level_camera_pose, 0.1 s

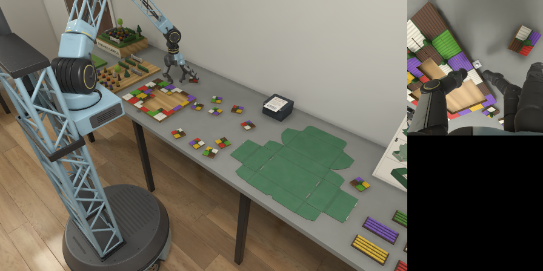R -185 933 1551, 0 100 0, 97 0 23, 33, tips 0 -29 176, 30 120 161, 0 27 178, -30 121 161. Base. Camera 999, -2 66 75, 100 2 0
R454733638500600500597500523033t500500500i500500500m500500500r500500500 B500500500

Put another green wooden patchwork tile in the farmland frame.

R466733649500600500590500544033i500504496r500504496
